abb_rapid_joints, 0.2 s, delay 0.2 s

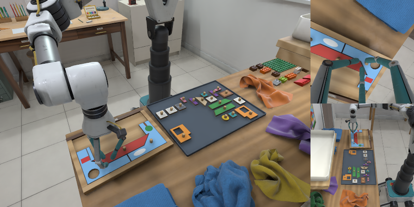R joints 55 66 -59 65 -104 81 -90, 541 -543 780, -1 -4 -100, -6 -100 4, 19, tips 0 -16 199, 14 7 199, -15 8 199. Torso joints 349. Base. Camera 912 -582 1288, -66 39 -64, 52 86 -1
MoveAbsJ [55.3,65.6,-59.0,65.2,-104.2,81.0,-89.9], vmax, fine, tool0;
g_MoveTo 19.5;
Set_thumb [0.0,-16.0,198.7];
Set_index [14.0,7.4,199.3];
Set_middle [-14.5,7.8,199.5];
Set_torso [349.5];
Set_base [0.0,0.0,0.0];

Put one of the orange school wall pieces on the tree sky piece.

MoveAbsJ [55.9,62.1,-60.1,77.4,-107.2,82.3,-80.2], vmax, fine, tool0;
g_MoveTo 21.3;
Set_thumb [0.0,-16.8,199.5];
Set_index [14.9,7.7,199.2];
Set_middle [-15.1,8.3,199.4];
Set_base [0.0,0.1,0.0];
